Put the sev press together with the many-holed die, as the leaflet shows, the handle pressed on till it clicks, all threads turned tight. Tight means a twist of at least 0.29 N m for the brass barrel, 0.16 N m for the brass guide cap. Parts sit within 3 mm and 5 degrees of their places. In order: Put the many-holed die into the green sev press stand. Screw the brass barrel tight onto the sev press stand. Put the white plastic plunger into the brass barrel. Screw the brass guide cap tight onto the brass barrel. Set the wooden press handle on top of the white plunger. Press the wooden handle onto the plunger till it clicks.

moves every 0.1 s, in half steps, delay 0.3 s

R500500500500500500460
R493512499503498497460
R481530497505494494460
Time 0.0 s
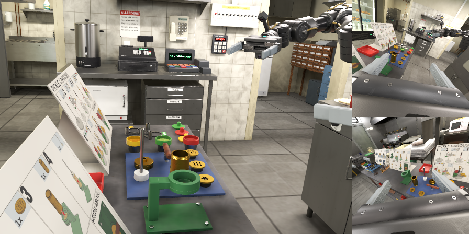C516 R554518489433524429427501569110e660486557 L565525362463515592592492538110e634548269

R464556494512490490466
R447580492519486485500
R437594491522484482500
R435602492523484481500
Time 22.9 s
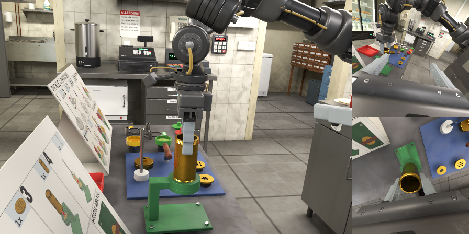C516 R508563403500600500509500600049e540477454 L565525362463515592592492538110e634549268

R501500499500628500500e499502499
R501500499500626500500e500500497
R501500499500626500500e500500497
R501500499500626500500e500500497
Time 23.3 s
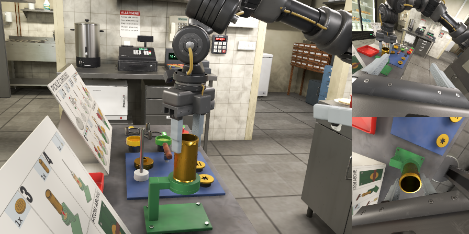C516 R508563403500600499580500560049e540478454 L565525362463515592592492538110e634549268

R501500499500624500500e500498497
R501500499500624500500e498502496
R501500499500624500500e500500494
R501500499500620500500
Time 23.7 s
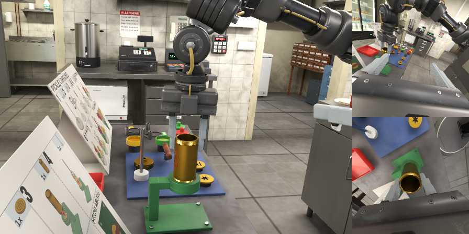C516 R508563403500600499598500481049e540477454 L565525362463515592592492538110e634549268

R501500499501580499500
hold
hold
R501500499500500500500
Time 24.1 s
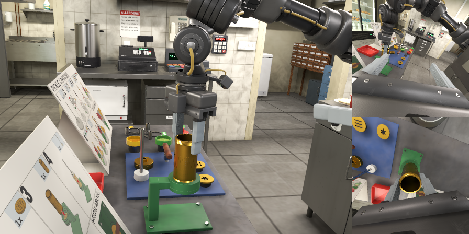C516 R508563403499600500556500417049e540478454 L565525362463515592592492538110e634549268

hold
hold
hold
R500502497500500500512
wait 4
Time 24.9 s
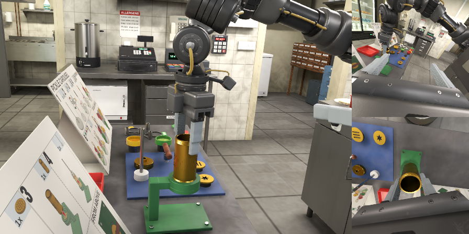C516 R508563403500600500549500413049e540479454 L565525362463515592592492538110e634549268

R500500503
R500500503500474500500
R501500501500426500500e507480495
R500500500500386500500
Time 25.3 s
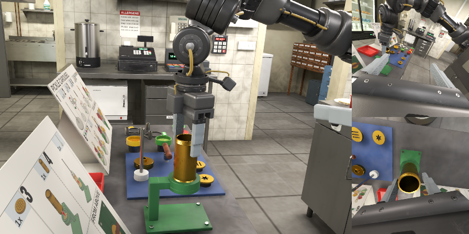C516 R508564403500600500549500413061e540479454 L565525361463514592592492538110e634549268

R500498500500370500500
R500498500500368500500
R500498500500366500500
R501500501500368500500e507484493
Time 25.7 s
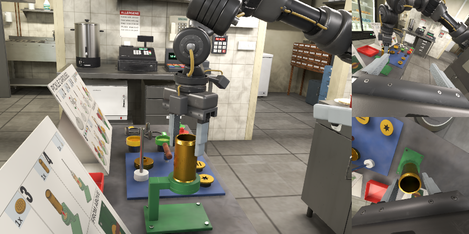C516 R508564403500600500579500439061e541476453 L565525362463515592592492538110e634549268

R500500500500368500500e503494497
R500500500500366500500e500500500
R500500500500366500500e500502500
R500500500500366500500e501498501
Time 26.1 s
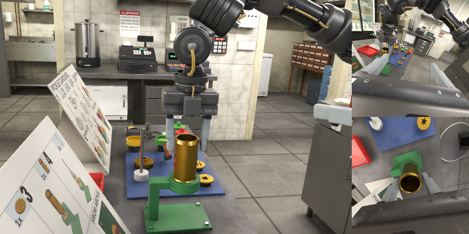C516 R508564403500600500598500522061e542472452 L565525362463515592592492538110e634549268

R500500500500366500500e500500500
R501500501500368500500e500500500
R501500501500368500500e500500500
R500500500500368500500e500500500
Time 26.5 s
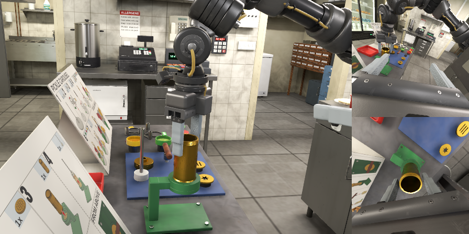C516 R508564403500600500545500589061e542472452 L565525362463515592592492538110e634549268

R500498500500366500500e500500500
R500500500500366500500e500500500
R500500500500366500500e500500500
R500500500500368500500e500500500
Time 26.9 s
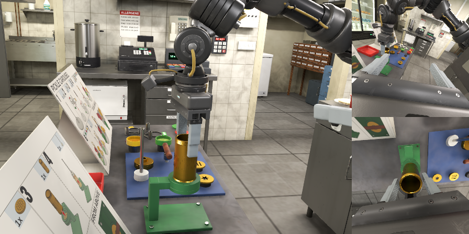C516 R508564403500600500460500592061e542472451 L565525362463514592592492538110e634549268

R500500500500368500500e500500500
R500500500500368500500e500498500
R500500500500368500500e500500500
R501500501500392500460
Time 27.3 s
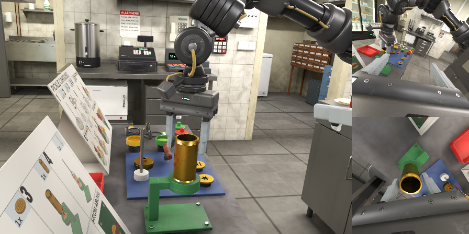C516 R508564403500600500404500527061e542472451 L565525362463514592592492538110e634549268

R501500501500438500460
R500498500500480500460
hold
R500498500500500500490
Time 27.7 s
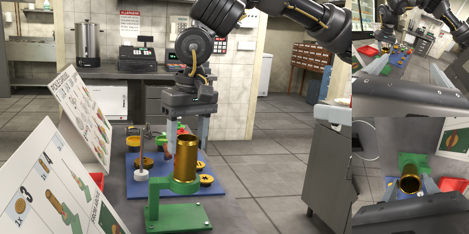C516 R508564403499600500415500447061e543472451 L565525362463515592592492538110e634549268

R500498500500500500490
R500498500500526500490
R500498500500574500500
R500498500500614500500
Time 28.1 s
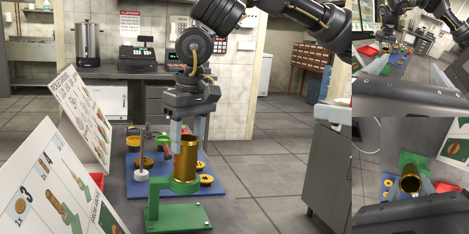C516 R508564403499600500421500439050e543471451 L565525362463515592592492538110e634549268

R500498500500632500500
R500498500500634500500
R500498500500632500500e493518505
R500498500500634500500e497506503
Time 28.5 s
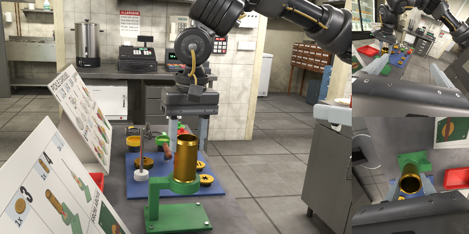C516 R508564403500600500401500485050e542474452 L565525362463515592592492538110e634549268

R500498500499632501500e499500501
R501498499499632501500e500498503
R501498499499634501500e500498503
R501498499500632500500e500500500
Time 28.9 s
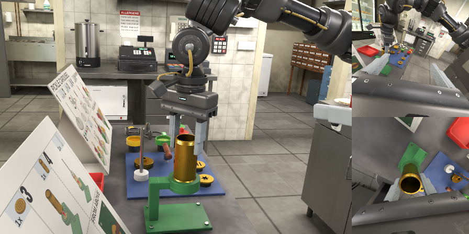C516 R508564403500600500426500567050e540478453 L565525362463515592592492538110e634549268

R501498499500634500500e500498500
R501498499500634500500e500500503
R501498499500634500500e500500500
R503498497501632501500e501498499
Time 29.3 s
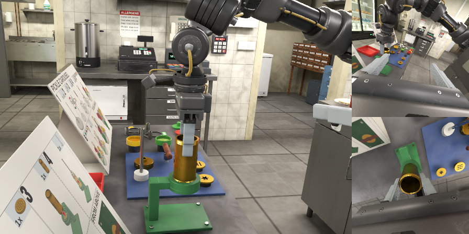C516 R508564403500600500504500600050e540478453 L565525362463515592592492538110e634549268

R503498497501632501500e500500500
R503498497500632500500e500498497
R501498496500634500500e501498496
R501498496500634500500e500502497
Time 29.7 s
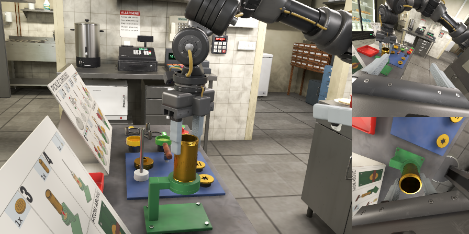C516 R508564404500600500580500560050e540478454 L565525362463515592592492538110e634549268

R500498497500634500500e500500497
R500498497500634500500e501498496
R500498497500634500500e501498496
R500498497500606500500
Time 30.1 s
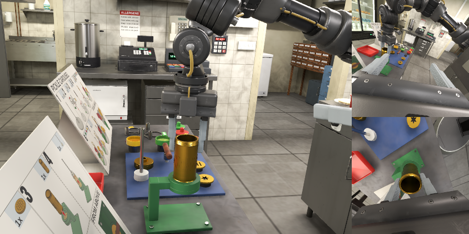C516 R508564404500600500597500477050e540478454 L565525362463515592592492538110e634549268

R500498497500560500500
hold
hold
R498498496500500500500
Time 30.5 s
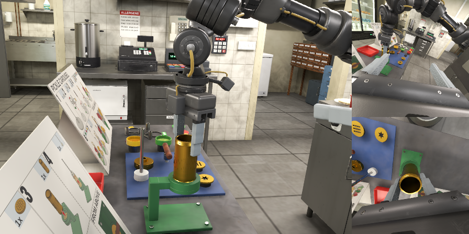C516 R508564403500600500552500415050e540478454 L565525362463515592592492538110e634549268

hold
hold
R500498497500500500511
hold
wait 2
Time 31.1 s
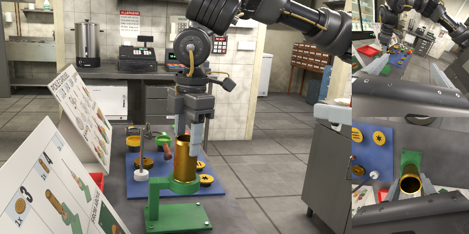C516 R508564403500600500549500413050e540479454 L565525362463515592592492538110e634549268

R499500501500490500500
R499500501500450500500
R499500501500404500500
R500500500500374500500e511470491
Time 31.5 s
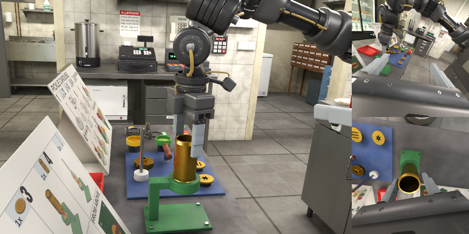C516 R508564403500600500549500413061e540479454 L565525361463514592592492538110e634549268

R501498501500368500500
R501498501500368500500
R501500501500368500500e507486493
R500500500500366500500e503496497
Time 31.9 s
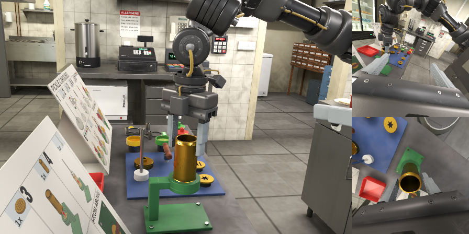C516 R508564403500600500585500448061e541476453 L565525362463515592592492538110e634549268

R500500500500366500500e500502500
R500500500500366500500e500500500
R500500500500366500500e500500500
R500500500500368500500e500500500
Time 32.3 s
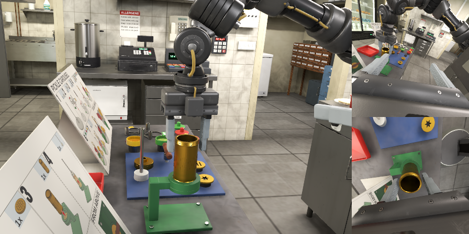C516 R508564403500600500595500532061e542472452 L565525362463514592592492538110e634549268

R500500500500368500500e500500500
R500500500500368500500e501498499
R500500500500368500500e500500500
R501500501500366500500e500500500
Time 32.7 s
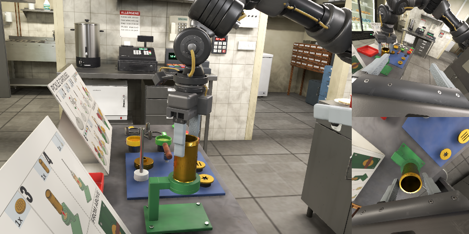C516 R508564403500600500535500594061e542473451 L565525362463514592592492538110e634549268

R501500501500366500500e500498500
R500498500500366500500e500500500
R500498500500366500500e499502501
R500500500499368499500
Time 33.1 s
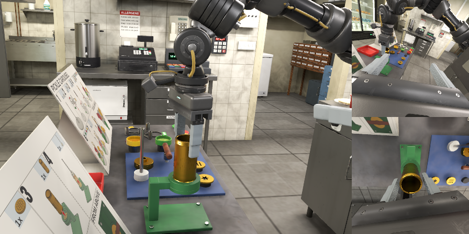C516 R508564403500600500450500587061e542472451 L565525362463514592592492538110e634549268

R500500500499368499500e500498500
R500500500500366500500e500502500
R500500500500376500460
R501500501500416500460
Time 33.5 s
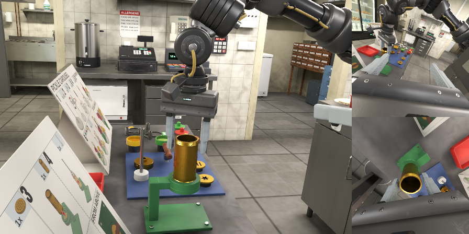C516 R508564403500600500401500516061e542472451 L565525362463514592592492538110e634549268

R500498500500462500460
R500498500500492500460
R500498500500508500490
R500498500500550500490
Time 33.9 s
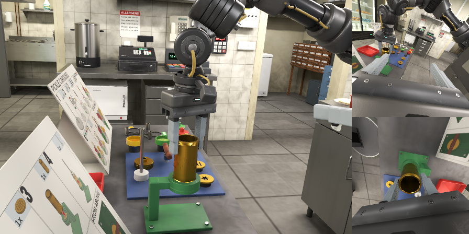C516 R508564403500600500418500442050e543471451 L565525362463515592592492538110e634549268

R500498500500596500490
R500498500500624500500
R500498500500632500500
R500498500500634500500
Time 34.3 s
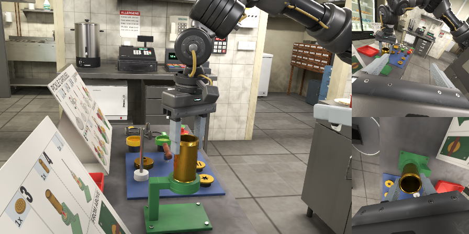C516 R508564403500600500415500448050e543472451 L565525362463514592592492538110e634549268

R500498500500634500500e493518505
R501498499500634500500e499504501
R501498499500634500500e500498500
R501498499500634500500e500498500
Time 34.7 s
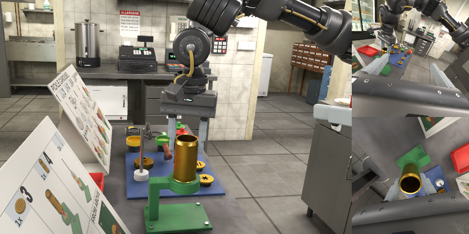C516 R508564403500600500404500528050e540477453 L565525362463515592592492538110e634549268

R501498499500634500500e500498500
R501498499501634501500e500502500
R501498499501634501500e501498499
R501498499501634501500e501498499
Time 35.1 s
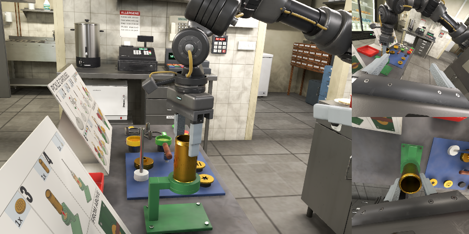C516 R508564403500600500462500592050e540478453 L565525362463515592592492538110e634549268

R501498499500632500500e501496499
R501498499500632500500e501496499
R501498499500634500500
R501498499500634500500e500500497
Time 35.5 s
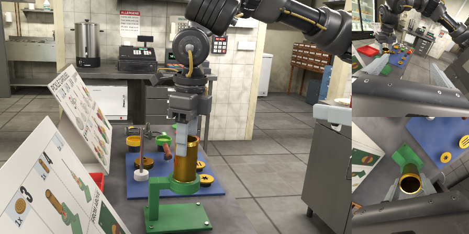C516 R508564403500600500547500588050e540478454 L565525362463515592592492538110e634549268

R500498497500634500500e501496496
R500498497500634500500e501498496
R500498497500634500500e500502497
R500498497500632500500e501498496
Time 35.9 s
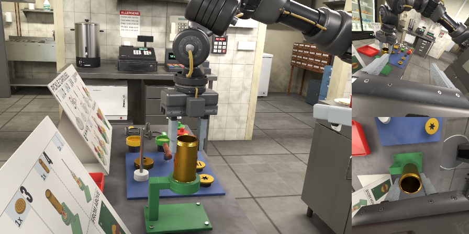C516 R508564404500600500598500520050e540479454 L565525362463515592592492538110e634549268

R500498497500626500500e500498497
R500498497500584500500
R500498497500540500500
hold
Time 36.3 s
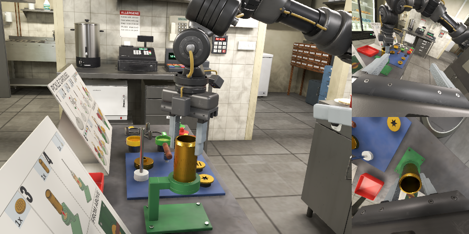C516 R508564403500600500578500437050e540478454 L565525362463515592592492538110e634549268

hold
hold
R500498497500498500511
hold
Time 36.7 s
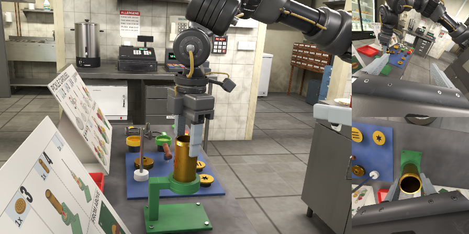C516 R508564403500600500549500413050e540479454 L565525362463515592592492538110e634549268

hold
hold
R500500503500474500500
R500500503500426500500
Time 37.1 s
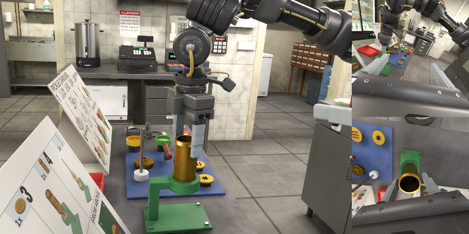C516 R508564403500600500549500413061e540478454 L565525361463514592592492538110e634549268

R500500500500386500500e511474491
R500498500500370500500
R500500500500368500500
R500498500500366500500e507484493
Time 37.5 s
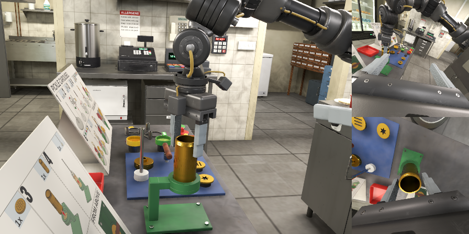C516 R508564403500600500572500431061e540478454 L565525362463515592592492538110e634549268

R501500501500366500500e501496496
R500500500500366500500e500500500
R500500500500366500500e500500500
R500500500500366500500e500500500
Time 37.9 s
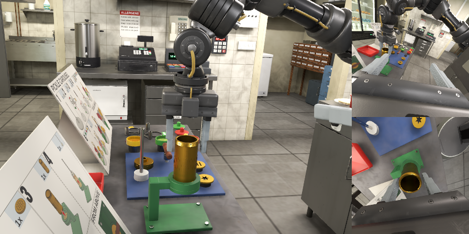C516 R508564403500600500599500511061e542473452 L565525361463514592592492538110e634549268

R500498500500366500500e500500500
R500500500500368500500
R500500500500366500500e501498499
R501500501500366500500e499502501
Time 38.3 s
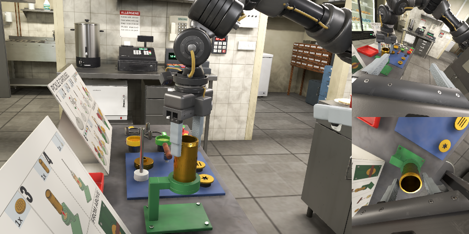C516 R508564403500600500555500584061e542473452 L565525362463514592592492538110e634549268

R501500501499368499500e497504503
R499500501500366500500e500500500
R500500500500366500500e500500500
R500500500500366500500e500500500
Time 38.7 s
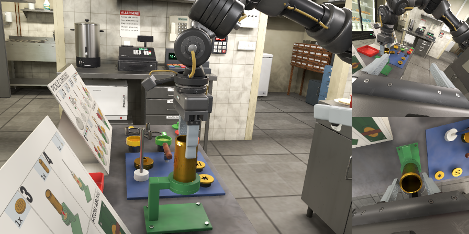C516 R508564403500600500470500595061e542473451 L565525362463514592592492538110e634549268

R500498500500366500500e500498500
R500498500500366500500e500500500
R500500500500366500500e500500500
R501500501500366500500e500500500
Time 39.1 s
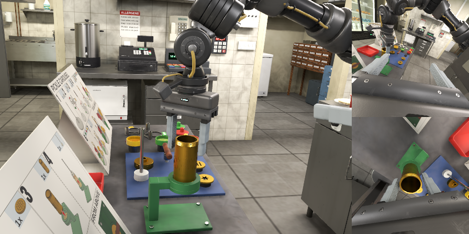C516 R508564403500600500407500538061e542473451 L565525362463514592592492538110e634549268

R500500500500392500460
R500500500500440500460
R500500500500480500460
R500500500500498500460
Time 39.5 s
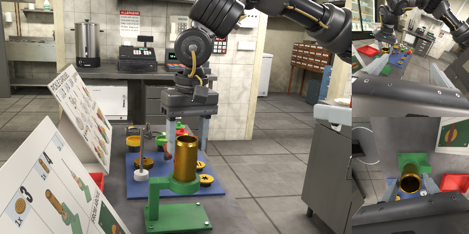C516 R508564403499600500412500453061e542472451 L565525362463515592592492538110e634549268

R500500500500500500490
R500500500500500500490
R500500500500526500490
R500500500500574500500
R500500500500614500500
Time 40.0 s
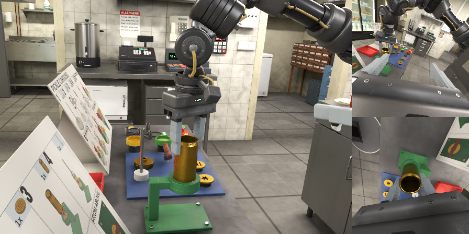C516 R508564403500600500421500439049e543472451 L565525362463515592592492538110e634549268

R500500500500632500500
R500500500500634500500
R500500500500632500500e493520507
R500500500499634501500e497504503
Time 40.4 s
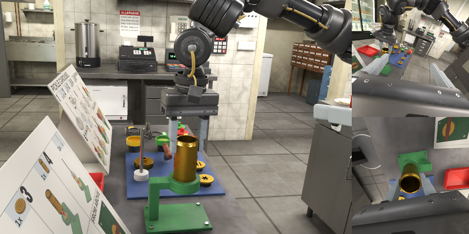C516 R508564403500600501401500485049e542474452 L565525362463515592592492538110e634549268

R501500499499634501500
R501500499499632501500e500498503
R501500499499632501500e501496501
R501500499500632500500
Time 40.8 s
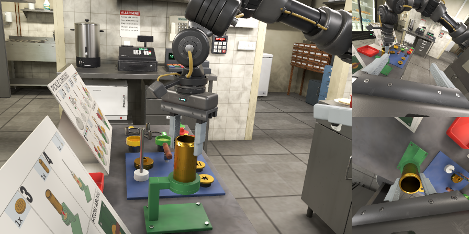C516 R508564403500600500426500567049e540478453 L565525362463515592592492538110e634549268

R501500499501634501500e499504501
R501500499501632501500e501496501
R501500499501632501500e501496499
R501500499501632501500e501498499
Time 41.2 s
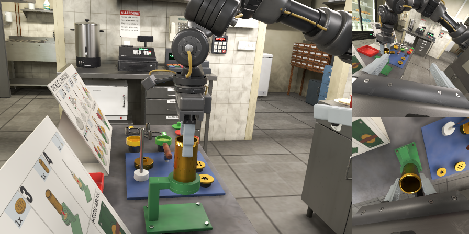C516 R508564403501600500505500600049e540478453 L565525362463515592592492538110e634549268

R501500499500634500500e500500500
R501500499500632500500e500500497
R500500497500634500500e500500497
R500498497500634500500e500500497
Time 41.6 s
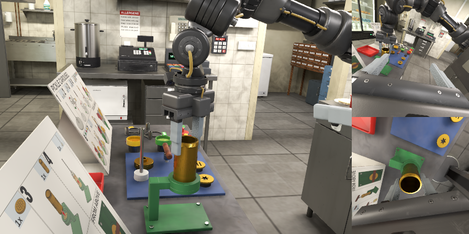C516 R508564404500600500580500560049e540478454 L565525362463515592592492538110e634549268

R500498497500634500500e500500497
R500498497500632500500e500500497
R500498497500632500500e500502497
R500498497500608500500
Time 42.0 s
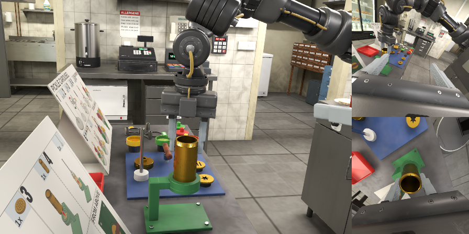C516 R508564404500600500597500476049e540478454 L565525362463515592592492538110e634549268

R500498497500566500500
hold
hold
hold
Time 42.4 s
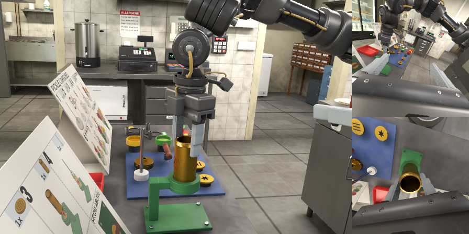C516 R508564403500600500554500416049e540479454 L564525362463515592592492538110e634549268

R503500500500510500500
R503500500500518500500
R503500500500516500500
hold
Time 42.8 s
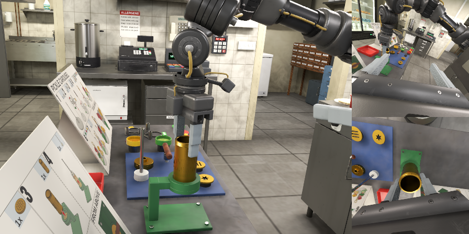C516 R508564403500600500549500413049e540479454 L565525362463515592592492538110e634549268

hold
R501500499500504500519
hold
hold
hold
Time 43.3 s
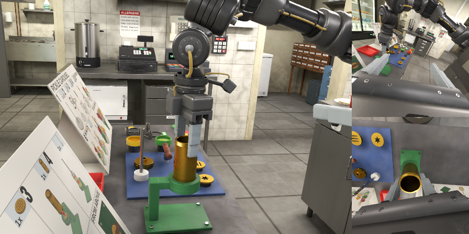C516 R508564403500600500543500410049e539480454 L565525362463515592592492538110e634549268

R501494501
R501474501e510468495
R497448503500496500476e517448496
R485434513499470507500e519438512
